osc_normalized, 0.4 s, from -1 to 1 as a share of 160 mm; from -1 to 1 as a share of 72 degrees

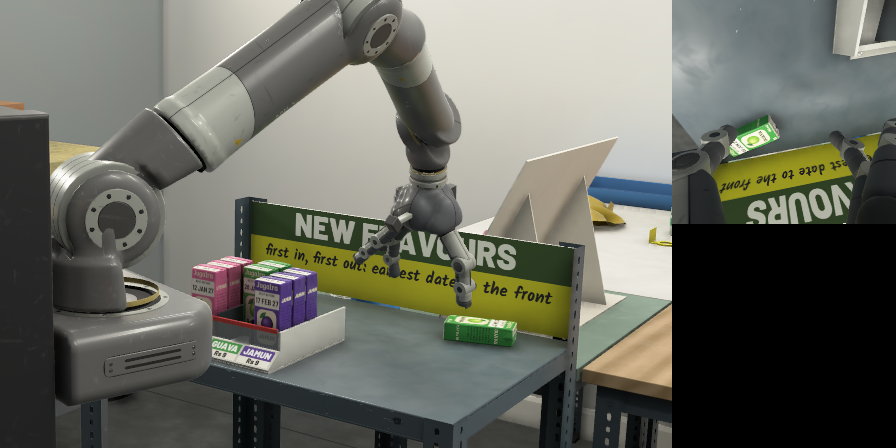R 739 168 108, 20 16 -97, -13 98 13, 126, tips 0 -76 176, 30 125 157, 0 73 179, -30 125 157. Base. Camera -526 -1129 560, 62 76 -20, 78 -63 3

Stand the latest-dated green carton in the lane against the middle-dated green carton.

[0.372, -0.242, -0.189, -0.036, -0.096, 0.276, -0.66, 0.000, 0.000, 0.000, 0.000, 0.000, 0.000, 0.000, 0.000, 0.000, 0.000, 0.000, 0.000, 0.000, 0.000, 0.000]
